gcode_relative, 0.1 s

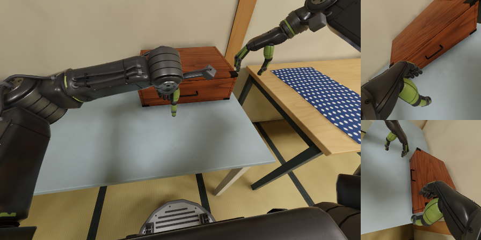R 523 -337 217, -1 1 -100, 51 86 0, 63, tips 15 8 124, 21 86 125, 4 86 125, -12 86 121, -28 88 109. L 455 -34 138, 0 0 -100, -100 0 0, 70, tips 15 -4 125, 21 -89 126, 4 -89 125, -13 -90 121, -28 -91 109. Base. Head -8 49. Camera 99 -13 463, 65 -9 -76, -14 -99 0

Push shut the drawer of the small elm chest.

M2
